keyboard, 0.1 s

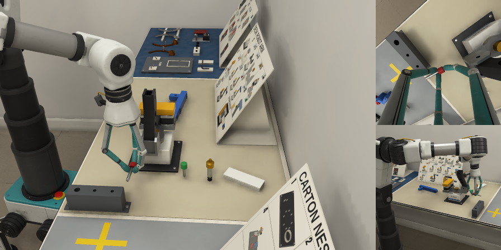R -152 594 716, 4 100 -1, 94 -3 35, 14, tips 0 -9 199, 19 11 200, -8 6 200. Base. Camera 686, -1 55 84, 100 1 0

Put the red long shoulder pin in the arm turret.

> a10 r2 w6 q7 x14
